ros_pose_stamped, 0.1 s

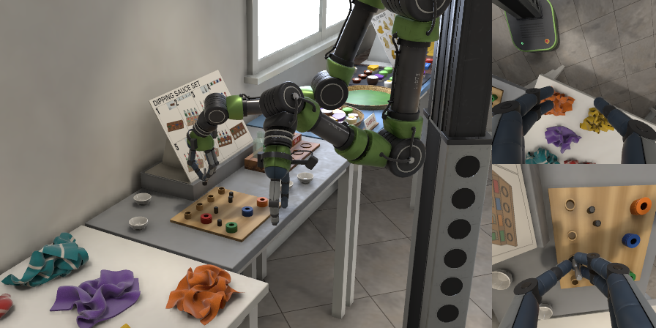R 592 -219 115, -7 4 -100, -88 46 8, 4, tips 0 -11 145, 12 9 146, -12 11 146. L 388 399 312, 0 0 -100, 17 99 0, 59, tips 0 38 145, 12 -38 146, -12 -38 146. Base. Camera 448 1647 968, 0 -92 -40, -100 0 -1
right_pose: {position: {x: 0.5923, y: -0.2193, z: 0.1155}, orientation: {x: 0.517, y: -0.855, z: -0.035, w: 0.017}}
right_gripper: {position: 0.0040}
right_thumb: {thumb_x: 0.0000, thumb_y: -0.0112, thumb_z: 0.1447}
right_index: {index_x: 0.0115, index_y: 0.0086, index_z: 0.1459}
right_middle: {middle_x: -0.0115, middle_y: 0.0111, middle_z: 0.1460}
left_pose: {position: {x: 0.3878, y: 0.3989, z: 0.3125}, orientation: {x: -0.084, y: -0.996, z: -0.001, w: 0.001}}
left_gripper: {position: 0.0589}
left_thumb: {thumb_x: 0.0000, thumb_y: 0.0384, thumb_z: 0.1455}
left_index: {index_x: 0.0115, index_y: -0.0377, index_z: 0.1465}
left_middle: {middle_x: -0.0115, middle_y: -0.0377, middle_z: 0.1465}
base: {forward: 0.0000, left: 0.0000, turn_left: 0.000}

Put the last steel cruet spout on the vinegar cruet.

right_pose: {position: {x: 0.5491, y: -0.2921, z: 0.1338}, orientation: {x: 0.444, y: -0.895, z: -0.039, w: 0.018}}
right_gripper: {position: 0.0000}
right_thumb: {thumb_x: 0.0000, thumb_y: -0.0083, thumb_z: 0.1437}
right_index: {index_x: 0.0115, index_y: 0.0065, index_z: 0.1451}
right_middle: {middle_x: -0.0115, middle_y: 0.0082, middle_z: 0.1449}
left_pose: {position: {x: 0.3879, y: 0.3990, z: 0.3125}, orientation: {x: -0.084, y: -0.996, z: -0.001, w: 0.001}}
left_gripper: {position: 0.0593}
left_thumb: {thumb_x: 0.0000, thumb_y: 0.0384, thumb_z: 0.1452}
left_index: {index_x: 0.0115, index_y: -0.0380, index_z: 0.1466}
left_middle: {middle_x: -0.0115, middle_y: -0.0380, middle_z: 0.1466}
base: {forward: 0.0000, left: 0.0001, turn_left: 0.000}
